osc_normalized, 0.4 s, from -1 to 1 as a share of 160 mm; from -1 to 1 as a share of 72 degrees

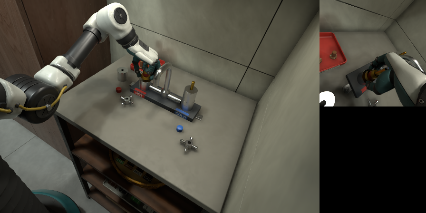R 602 -283 79, -1 0 -100, 45 -89 0, 31, tips 15 24 124, 24 70 125, 6 69 126, -10 43 56, -22 42 51. Base. Camera 73 -540 500, 68 23 -70, 43 -90 11

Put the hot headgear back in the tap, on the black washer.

[-0.005, -0.003, -0.002, 0.004, -0.001, 0.646, 0.28, 0.000, 0.000, 0.000, 0.000, 0.000, 0.000, 0.000, 0.006, 0.001, 0.001, -0.001, 0.020, 0.001, -0.008, 0.013, 0.000, 0.000, 0.000]
